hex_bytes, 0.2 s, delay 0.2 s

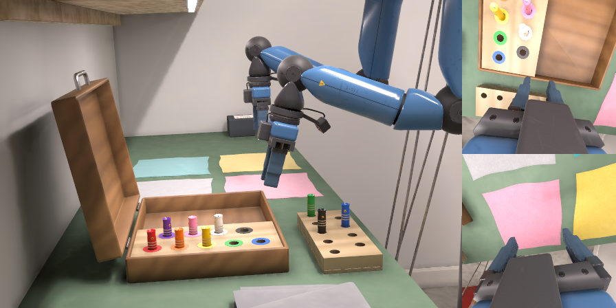R 74 288 1592, 0 100 0, -8 0 100, 94. L 69 313 1140, -26 97 -2, -7 1 100, 36. Base. Camera 449, -1 22 98, 100 4 0

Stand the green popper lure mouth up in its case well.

8008008008008008000006728C27EB8008008009EC800800800
